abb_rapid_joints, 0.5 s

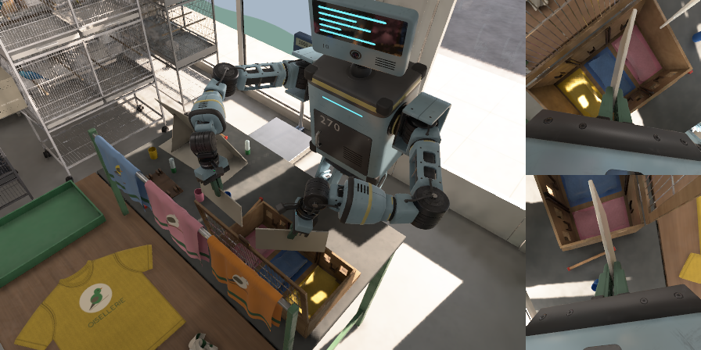R joints 113 30 -108 72 115 -71 -51, 575 -164 243, 1 26 -97, 100 -3 0, 4. L joints 98 37 -84 95 85 -78 8, 534 138 246, 19 -22 -96, -76 -65 0, 4. Torso joints 498. Base. Camera 1109 559 1242, -50 -48 -72, -69 72 0
T_ROB_R: MoveAbsJ [113.0,29.6,-108.3,72.1,114.9,-71.0,-51.2], vmax, fine, tool0;
T_ROB_R: g_MoveTo 4.5;
T_ROB_L: MoveAbsJ [98.3,36.7,-83.6,94.5,84.8,-77.5,8.4], vmax, fine, tool0;
T_ROB_L: g_MoveTo 4.5;
Set_torso [497.9];
Set_base [0.0,0.0,0.0];

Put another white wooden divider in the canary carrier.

T_ROB_R: MoveAbsJ [113.7,28.5,-109.3,74.2,115.2,-69.5,-48.5], vmax, fine, tool0;
T_ROB_R: g_MoveTo 0.0;
T_ROB_L: MoveAbsJ [98.1,38.5,-84.1,97.0,79.5,-78.7,28.1], vmax, fine, tool0;
T_ROB_L: g_MoveTo 0.0;
Set_base [0.0,-0.2,0.0];
